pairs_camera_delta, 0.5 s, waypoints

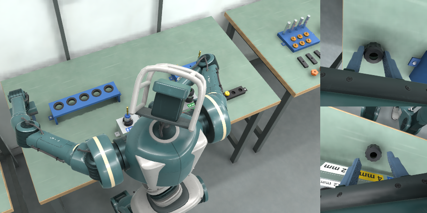R -26 130 1671, -6 57 82, -55 67 -51, 58. L -628 76 1711, -5 57 82, 89 -34 29, 41. Base. Camera 2307, 6 -57 -82

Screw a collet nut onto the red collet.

R: position x=-3 y=+19 z=+30 grip=-26 | L: position x=+0 y=+0 z=+0 grip=-10 | base forward=+0 left=+0 turn_left=+0.0
